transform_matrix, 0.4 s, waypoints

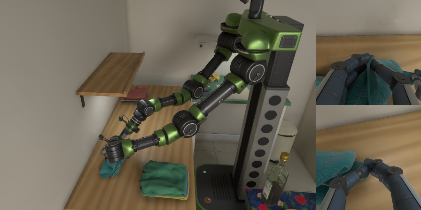R 701 212 63, 54 -24 -81, -23 -96 13, 0, tips 0 -4 146, 12 0 147, -12 10 148. L 762 338 68, 56 -43 -71, -32 -90 29, 0, tips 0 8 146, 12 -4 147, -12 -6 147. Base. Camera 398 1242 891, 8 -86 -51, -100 -9 -1
right matrix: 0.810 -0.234 0.538 0.701 -0.118 -0.963 -0.241 0.212 0.575 0.131 -0.808 0.063; gripper: 0.000; thumb: 0.000 -0.004 0.146; index: 0.012 0.000 0.147; middle: -0.012 0.010 0.148
left matrix: 0.763 -0.325 0.558 0.762 -0.068 -0.900 -0.430 0.338 0.642 0.291 -0.709 0.068; gripper: 0.000; thumb: 0.000 0.008 0.146; index: 0.012 -0.004 0.147; middle: -0.012 -0.006 0.147
base: 0.000 0.000 0.000

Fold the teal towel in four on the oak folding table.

right matrix: 0.810 -0.234 0.538 0.701 -0.121 -0.964 -0.238 0.208 0.574 0.128 -0.809 0.063; thumb: 0.000 0.008 0.139; index: 0.012 -0.009 0.142; middle: -0.012 -0.005 0.142
left matrix: 0.763 -0.325 0.558 0.762 -0.071 -0.901 -0.428 0.334 0.642 0.287 -0.711 0.069; thumb: 0.000 -0.018 0.131; index: 0.012 0.014 0.137; middle: -0.012 0.016 0.136
base: 0.000 -0.001 -0.001
